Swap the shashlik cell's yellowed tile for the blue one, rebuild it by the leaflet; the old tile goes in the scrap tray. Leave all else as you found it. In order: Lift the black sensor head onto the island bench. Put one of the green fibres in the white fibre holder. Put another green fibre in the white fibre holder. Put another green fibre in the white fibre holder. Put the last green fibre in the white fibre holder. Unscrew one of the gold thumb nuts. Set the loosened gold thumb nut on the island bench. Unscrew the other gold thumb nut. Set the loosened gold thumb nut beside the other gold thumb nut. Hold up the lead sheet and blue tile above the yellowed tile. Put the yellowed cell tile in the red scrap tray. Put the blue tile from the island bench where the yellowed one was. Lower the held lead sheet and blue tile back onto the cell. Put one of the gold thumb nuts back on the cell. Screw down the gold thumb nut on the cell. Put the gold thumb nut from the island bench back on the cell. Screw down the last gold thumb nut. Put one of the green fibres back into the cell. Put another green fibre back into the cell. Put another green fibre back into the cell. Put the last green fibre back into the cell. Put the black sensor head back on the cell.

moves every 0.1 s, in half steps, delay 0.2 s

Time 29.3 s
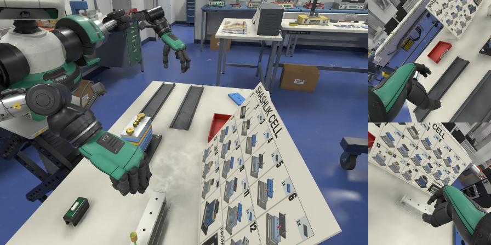C534 R470591331501600499597498475015t515526625i516568626m507543574r490540566l478539560e365553312 L489582477500600500417500556077t515499624i524407626m506407625r490460566l479461560e417546557

R483500607
R483500607
R483500607
R483500607
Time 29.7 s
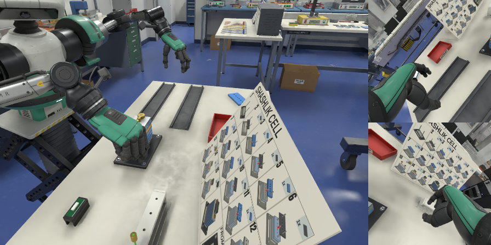C534 R466591353501600500597499475015t515526625i516568626m507543574r490540566l478539560e370552313 L489582477500600500417500556077t515499624i524407626m506407625r490460566l479461560e417546557

R483500607e558486518
R483500602
R483498595
R488500583
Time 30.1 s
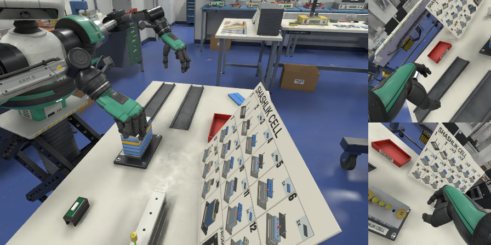C534 R463591375501600500597499475015t515526625i516568626m507543574r490540566l478539560e382549316 L489582477500600500417500556077t515499624i524407626m506407625r490460566l479461560e417546557

R489500570
R491500557
R492500545
R496502528e520492513
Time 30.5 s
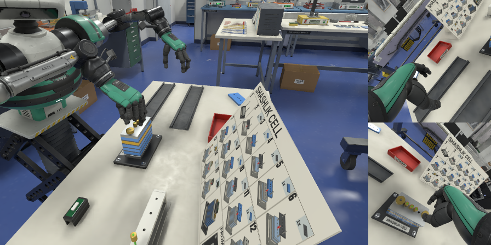C534 R460591390501600500597499475015t515526625i516568626m507543574r490540566l478539560e393549322 L489582477500600500417500556077t515499624i524407626m506407625r490460566l479461560e417546557

R497504514
R498504504
R498506501
hold
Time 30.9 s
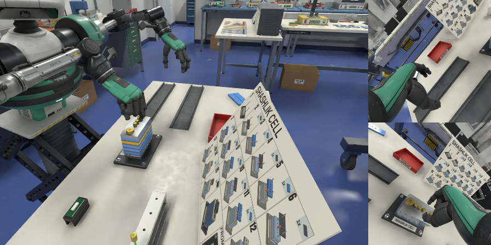C534 R460592394501600500597499475015t515526625i516568626m507543574r490540566l478539560e396548324 L489582477500600500417500556077t515499624i524407626m506407625r490460566l479461560e417546557

hold
hold
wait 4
R500510500t500506500i500493500
R499520498
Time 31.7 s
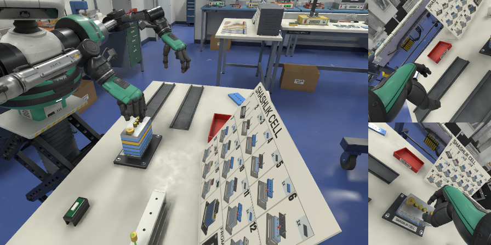C534 R460592394501600500597499475015t515526625i516568626m507543574r490540566l478539560e396548324 L489582477500600500417500556077t515499624i524407626m506407625r490460566l479461560e417546557

R499522498t500506500i500493500
R500516500t499505500i500493500
Rt499505500i500493500
Rt500505499i501492499
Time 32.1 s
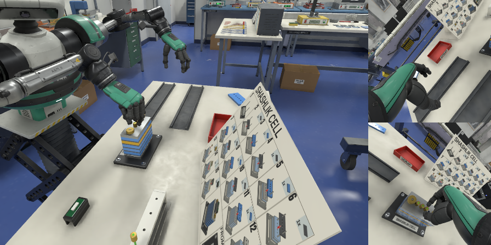C534 R460596394501600500597499475004t515532625i516560626m507543574r490540566l478539560e396550324 L489582477500600500417500556077t515499624i524407626m506407625r490460566l479461560e417546557

R500500500t501503499i501495498
Rt501507498i501492497m500500499r500500499l501501499
Rt501509497i502491497m500500497r500500497l501500497
hold
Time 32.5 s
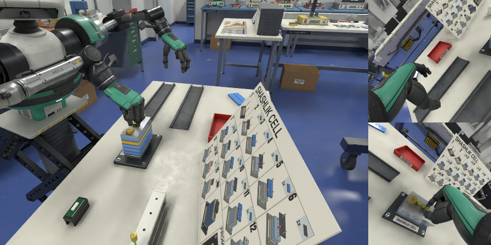C534 R460596394501600500597499475001t515533625i516557626m507544574r490540566l479539560e396550324 L489582477500600500417500556077t515499624i524407626m506407625r490460566l479461560e417546557

Rm500500497r500500497l501500497
Rm500500497r500500497l501500497
hold
Rm500500497r500501497l500500498
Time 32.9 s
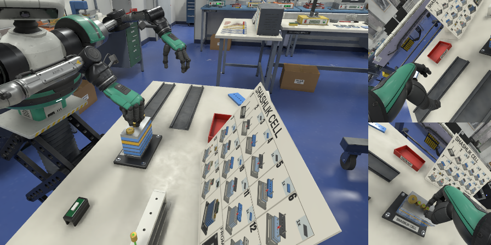C534 R460596394501600500597499475000t515535624i517556626m507544570r490540562l479539556e396550324 L489582477500600500417500556077t515499624i524407626m506407625r490460566l479461560e417546557

hold
R500494500m500500497r500501498l500501499
R500486500
R498472501
R498458501m500501499r500501499l500501499
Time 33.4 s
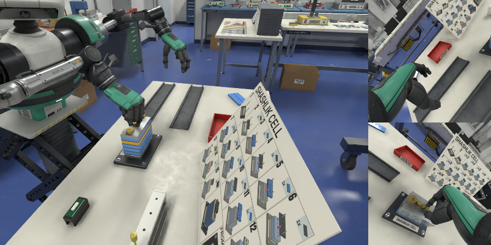C534 R460596394501600500597499475001t515534624i517556626m507544566r490541559l479540554e396550324 L489582477500600500417500556077t515499624i524407626m506407625r490460566l479461560e417546557

R500440500
R500426500e497462502
R500420500
R499422498
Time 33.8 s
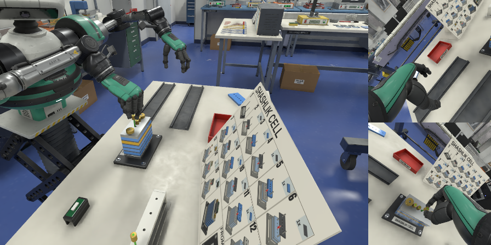C534 R460586394501600500597499475001t515534624i517556626m507545565r490542558l479541553e396545324 L489582477500600500417500556077t515499624i524407626m506407625r490460566l479461560e417546557

R501442490
R507462472
R513482441
R517492410
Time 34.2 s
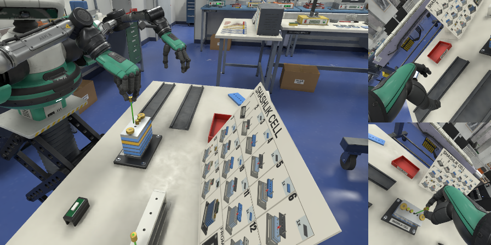C534 R460572393501600500597499476001t515534624i517556626m507545565r490542558l478541552e394540324 L489582477500600500417500556077t515499624i524407626m506407625r490460566l479461560e417546557

R521502393
R523510392e437522466
R522514395500500500500e445518475
R520516396e447518479
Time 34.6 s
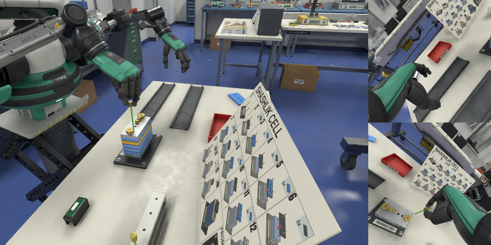C534 R464571374501600500597499476001t515534624i517556626m507545565r490542558l478541552e383544317 L489582477500600500417500556077t515499624i524407626m506407625r490460566l479461560e417546557

R520516396
R520516396
R522516395
R522516395
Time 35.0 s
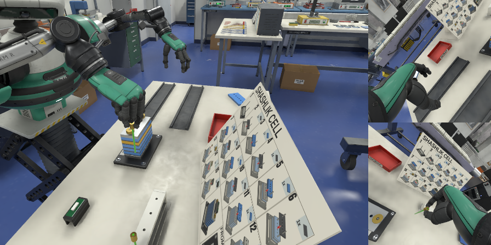C534 R468574352500600500597500476001t515534624i517556626m507545565r490542558l478541552e373548314 L489582477500600500417500556077t515499624i524407626m506407625r490460566l479461560e417546557

R520516399
R518514407
R517514417
R514512428
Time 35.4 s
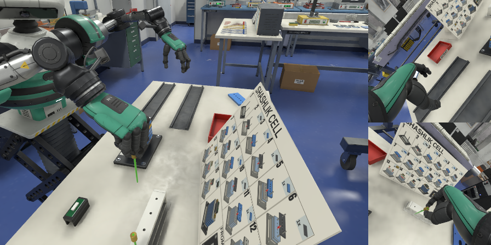C534 R473578331500600500597500476001t515534624i517556626m507545565r490542558l478541552e370551312 L489582477500600500417500556077t515499624i524407626m506407625r490460566l479461560e417546557

R512514443e497498499
R507516458
R504516476
R503514489
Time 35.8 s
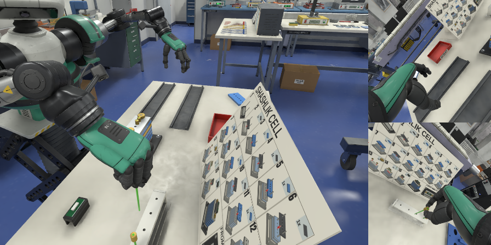C534 R476582316500600500597500475001t515534624i517556626m507545565r490542558l478541552e369551312 L489582477500600500417500556077t515499624i524407626m506407625r490460566l479461560e417546557

R501510497
hold
hold
hold
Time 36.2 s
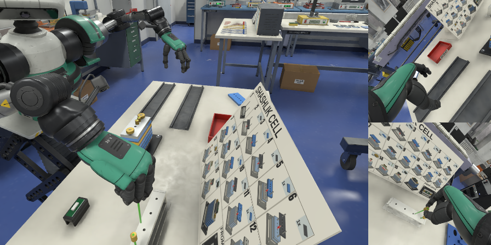C534 R476584314501600500597499475001t515534624i517556626m507545565r490542558l478541552e369552312 L489582477500600500417500556077t515499624i524407626m506407625r490460566l479461560e417546557

Rt502508498r500501499l501499500
hold
hold
Rl501500501
hold
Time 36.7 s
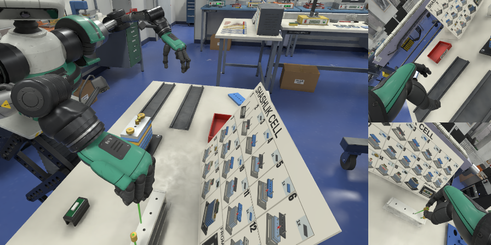C534 R476584314501600500597499475001t515534624i517556626m507545565r490543557l479540552e369552312 L489582477500600500417500556077t515499624i524407626m506407625r490460566l479461560e417546557

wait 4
R500510500499500498500
R502522499500500496500
R501524497
R501516497499500498500
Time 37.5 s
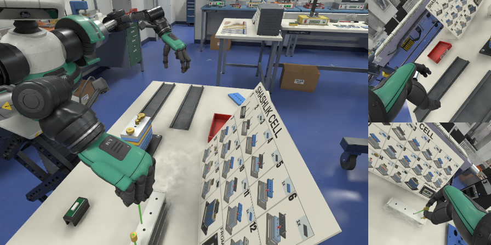C534 R476586314502600500597498475001t516534624i517556626m507545565r490543557l479540553e368553312 L489582477500600500417500556077t515499624i524407626m506407625r490460566l479461560e417546557

R499514498
R500514500
hold
hold
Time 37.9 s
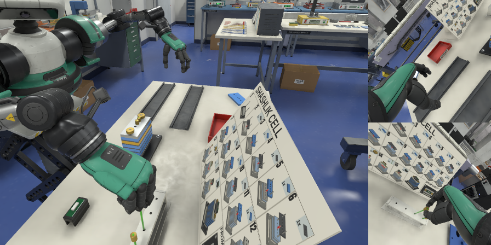C534 R476589314503600499597497475001t516534624i517556626m507545565r490543557l479540553e368554312 L489582477500600500417500556077t515499624i524407626m506407625r490460566l479461560e417546557

hold
hold
R498520501
R498542501
R499552498
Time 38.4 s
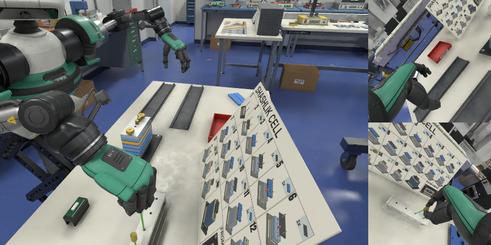C534 R477591314503600499597497475001t516534624i517556626m507545565r490543557l479540553e368554312 L489582477500600500417500556077t515499624i524407626m506407625r490460566l479461560e417546557

R500544500
R500532500
R499516503
R498506501
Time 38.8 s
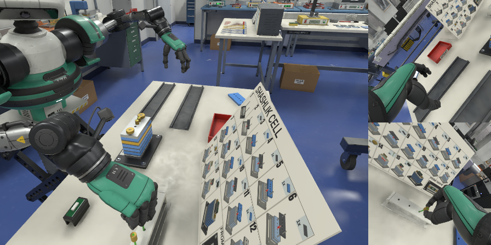C534 R477600314503600499597497475001t516534624i517556626m507545565r490543557l479540553e367557312 L489582477500600500417500556077t515499624i524407626m506407625r490460566l479461560e417546557

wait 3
Rt501504499i501496499
Rt500501500i500499500
Rt500499500i500501500
Rt500498500i500501500
Rt500498500i500502500
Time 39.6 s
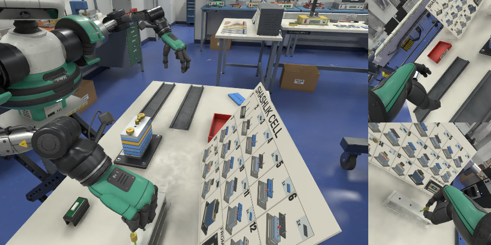C534 R476601314503600499597497475003t515533625i517557626m507545565r490543557l479540553e367557312 L489582477500600500417500556077t515499624i524407626m506407625r490460566l479461560e417546557

Rt500497500i499503500
Rt500492500i499510499m500499504r500499502l500499502
Rt500493500i499509499m500500502l500498503
Rt500497500i499507499m500498505r500497504l500499505
Rm500498504r500497504l500500503
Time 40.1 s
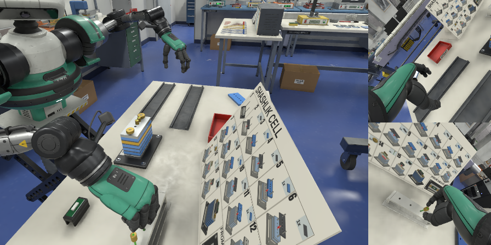C534 R476601314503600499597497475015t515525625i516567626m507544567r490542559l479538555e367557312 L489582477500600500417500556077t515499624i524407626m506407625r490460566l479461560e417546557

Rm500499504l500501503
Rr500500502
R500494500m500500502r500500502
R500488500m499500502l500500501
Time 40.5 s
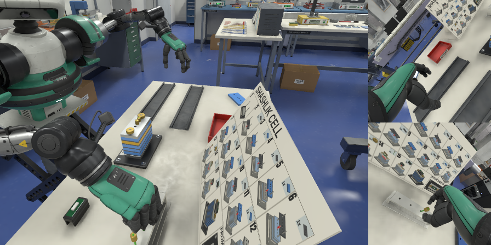C534 R476601314503600499597497475014t515526625i515568625m507543572r490539563l479539559e367557312 L489582477500600500417500556077t515499624i524407626m506407625r490460566l479461560e417546557

R499474503r500500502
R497460511m500501501r500501501
R494456536m500501501
R487462571r500501501
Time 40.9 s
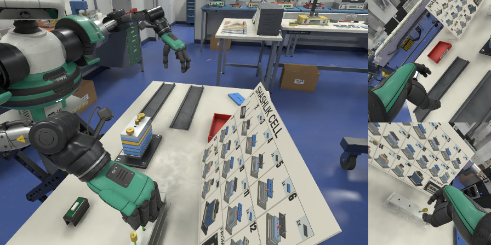C534 R476596315503600499597497475014t515526625i515568625m506542573r490539565l478539559e367556312 L489582477500600500417500556077t515499624i524407626m506407625r490460566l479461560e417546557

R481476599e503486501
R478488610e508488502
R479496614501500502500e515494502
R479500614e526496505
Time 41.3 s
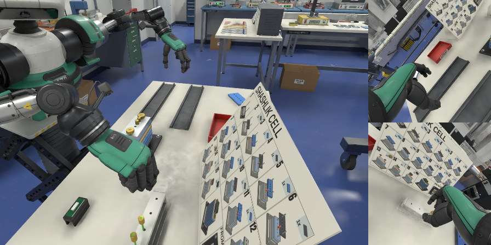C534 R473591333503600499597497475015t515526625i515568625m506543574r490540566l478539559e367554312 L489582477500600500417500556077t515499624i524407626m506407625r490460566l479461560e417546557

R479500611e532498506
R479500611501498502500e542494512
R479500614e548492513
R479500614501500502500
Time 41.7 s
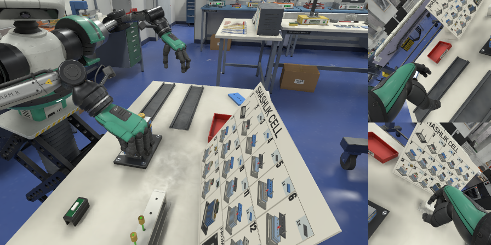C534 R469591357503600499597497476015t515526625i515568625m506543574r490540566l478539559e374553313 L489582477500600500417500556077t515499624i524407626m506407625r490460566l479461560e417546557

R479500611
R481498606501500502500
R482498596
R484498585
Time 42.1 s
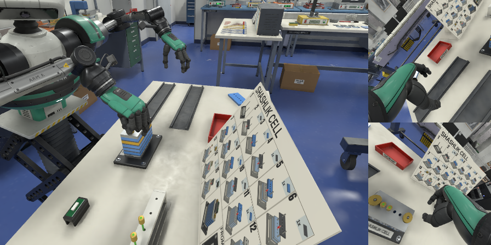C534 R464591380502600500597498475015t515526625i515568625m506543574r490540566l478539559e387552318 L489582477500600500417500556077t515499624i524407626m506407625r490460566l479461560e417546557

R487500571e549486531
R490500556e541490529
R491502539e527492521
R495504522501500502500e516500511
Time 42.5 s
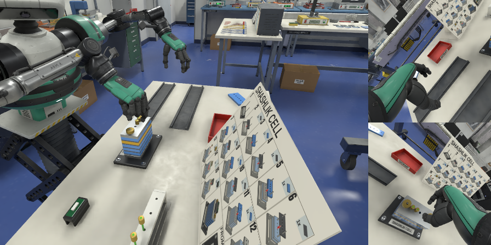C534 R461591395501600500597499475015t515526625i515568625m506543574r490540566l478539559e398550325 L489582477500600500417500556077t515499624i524407626m506407625r490460566l479461560e417546557

R498504508
R500506500
R500502500
hold
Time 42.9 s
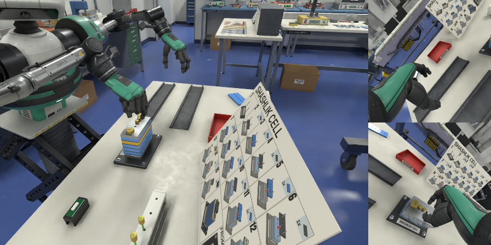C534 R461592398501600501597500475015t515526625i515568625m506543574r490540566l478539559e400550326 L489582477500600500417500556077t515499624i524407626m506407625r490460566l479461560e417547557

hold
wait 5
R500512500t500506500i500496500
R500522500
R499524498t500506500i500495500
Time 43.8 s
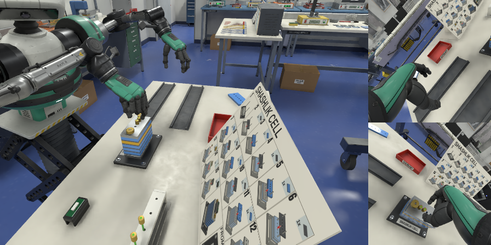C534 R461593398501600501597500475013t515527625i515568625m506543574r490540566l478539559e400551326 L489582477500600500417500556077t515499624i524407626m506407625r490460566l479461560e417547557

R499516498t500505500i500495500
R500508500t500505500i500495500
Rt499505500i500495500
Rt499505500i500495500
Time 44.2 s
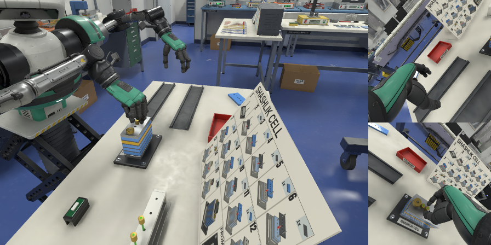C534 R461596398501600501597500476003t516534625i516562626m506543574r490540566l478539559e400553326 L489582477500600500417500556077t515499624i524407626m506407625r490460566l479461560e417547557

Rt500502499i500499499
Rt501506498i501495498m500500499r500500499l500500499
Rt501508497i501493497m500500497r500500497l501500497
hold
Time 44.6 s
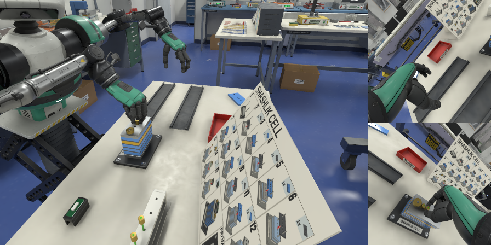C534 R461596398501600501597500475001t515536625i516560625m506543574r490540566l478539559e400553326 L489582477500600500417500556077t515499624i524407626m506407625r490460566l479461560e417547557

Rm500500497r500500497
Rm500500497r500500497l500500498
Rm500500497l500500498
Rm500500497r500500497l500500498
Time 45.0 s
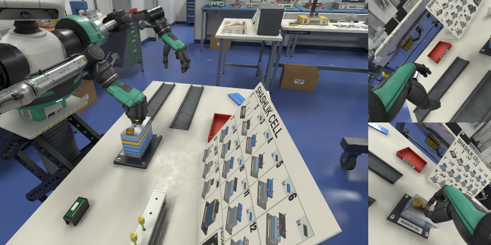C534 R461596398501600501597500475000t515537624i516560625m506544570r491540562l479539556e400553326 L489582477500600500417500556077t515499624i524407626m506407625r490460566l479461560e417547557

Rm500500497r499500497l500501498
hold
R500494500m500500497r500501498l500501498
R500486500
R500470500
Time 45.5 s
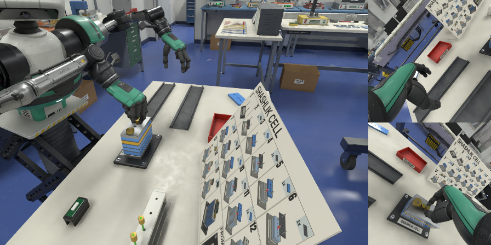C534 R461596398501600501597500475000t515537624i516560625m506544566r490540559l478540553e400552326 L489582477500600500417500556077t515499624i524407626m506407625r490460566l479461560e417547557

R500456500m500501499r499502499l500501500
R500440500
R500428500
R498422501e500458507
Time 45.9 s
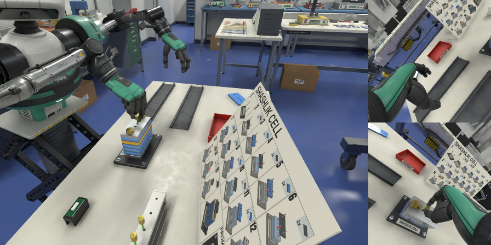C534 R461590398501600501597500475000t515537624i516560625m506544564r490542557l478541552e400549327 L489582477500600500417500556077t515499624i524407626m506407625r490460566l479461560e417547557

R499424498
R503440489
R507462472
R515482437
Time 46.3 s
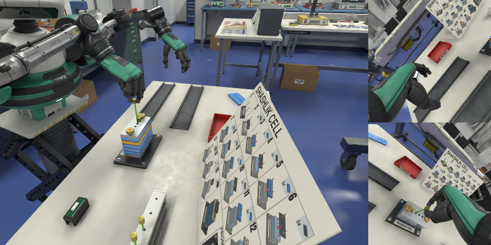C534 R461574398501600501597499476000t515537624i516560625m506545564r490542557l478541552e399542327 L489582477500600500417500556077t515499624i524407626m506407625r490460566l479461560e417546557

R524496405
R525506388
R527510387
R527514387
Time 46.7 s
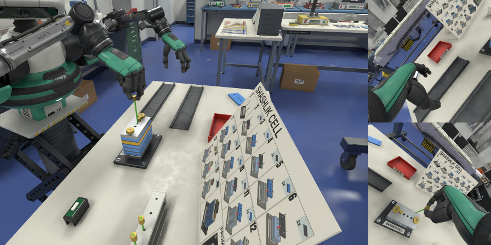C534 R464571383500600501597500476000t515537624i516560625m506545564r490542557l478541552e390545321 L489582477500600500417500556077t515499624i524407626m506407625r490460566l479461560e417546557

R526518390
R526520390e450512479
R526520390
R526518393
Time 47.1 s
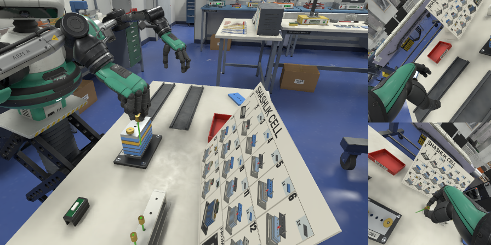C534 R470574360500600501597500476000t515537624i516560625m506545564r490542557l478541552e379549315 L489582477500600500417500556077t515499624i524407626m506407625r490460566l479461560e416546557

R523518396
R522516406
R519516420
R515516437
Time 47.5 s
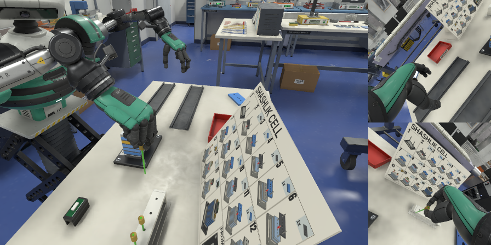C534 R475578338500600501597500476000t515537624i516560625m506545564r490542557l478541552e374552313 L489582477500600500417500556077t515499624i524407626m506407625r490460566l479461560e417546557

R512518450
R507516470
R503516489
R501510497
